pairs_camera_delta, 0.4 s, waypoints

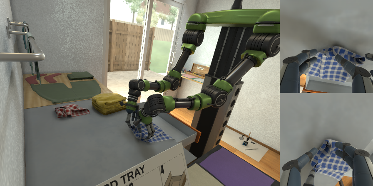R -49 182 909, -1 90 44, 41 -40 82, 45, tips 0 -32 145, 12 30 146, -12 31 146. L 25 227 818, -1 89 45, -70 -32 64, 46, tips 0 32 145, 12 -31 146, -12 -31 146. Base. Camera 1382, 12 -93 -36

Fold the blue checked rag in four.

R: position x=+30 y=-74 z=+29 rotation rx=-4.3 ry=-24.8 rz=+8.4 thumb thumb_x=+0 thumb_y=-1 thumb_z=+0 index index_x=+0 index_y=+0 index_z=+0 middle middle_x=+0 middle_y=+0 middle_z=+0 | L: position x=+65 y=-52 z=-13 rotation rx=-12.4 ry=-3.8 rz=+14.2 grip=-1 thumb thumb_x=+0 thumb_y=+0 thumb_z=+0 index index_x=+0 index_y=+1 index_z=+0 middle middle_x=+0 middle_y=+0 middle_z=+0
